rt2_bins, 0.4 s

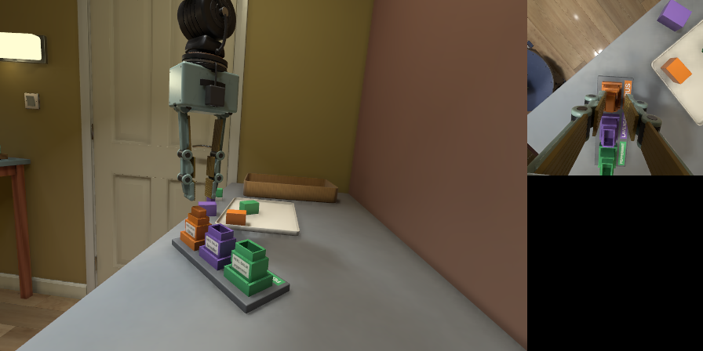R 710 85 135, 0 0 -100, 99 -10 0, 35. Base. Camera 441 -385 252, 69 71 -15, 72 -69 8

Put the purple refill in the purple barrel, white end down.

0 172 188 134 127 128 78 205 128 128 128
